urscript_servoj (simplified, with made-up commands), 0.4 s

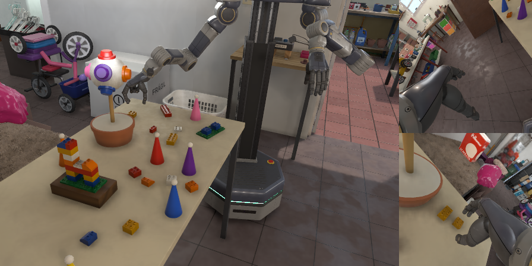R joints 80 39 -58 84 -1 -90 67, 385 -593 837, 1 0 -100, -2 -100 0, 56, tips 15 11 125, 24 82 125, 6 82 125, -10 40 66, -21 39 60. L joints 48 60 -76 125 36 -100 57, 431 147 975, -1 0 -100, -100 0 1, 96, tips 15 12 123, 21 -106 124, 4 -106 125, -13 -107 122, -28 -104 102. Torso joints 574. Base. Camera 1682 -276 1422, -87 -1 -49, -5 100 5
right: servoj([1.4022, 0.6891, -1.0182, 1.4585, -0.0119, -1.5728, 1.1688])
right: rq_move(106)
right: set_thumb([0.015, 0.011, 0.125])
right: set_index([0.024, 0.082, 0.125])
right: set_middle([0.006, 0.082, 0.125])
right: set_ring([-0.010, 0.040, 0.066])
right: set_little([-0.021, 0.039, 0.060])
left: servoj([0.8388, 1.0422, -1.3227, 2.1816, 0.6354, -1.7462, 0.9863])
left: rq_move(0)
left: set_thumb([0.015, 0.012, 0.123])
left: set_index([0.021, -0.106, 0.124])
left: set_middle([0.004, -0.106, 0.125])
left: set_ring([-0.013, -0.107, 0.122])
left: set_little([-0.028, -0.104, 0.102])
set_torso([0.574])
set_base([0.000, 0.000, 0.0000])

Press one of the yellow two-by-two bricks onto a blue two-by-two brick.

right: servoj([1.3545, 0.7276, -0.9896, 1.3217, -0.0376, -1.5907, 1.3182])
right: set_index([0.024, 0.081, 0.125])
right: set_ring([-0.010, 0.040, 0.065])
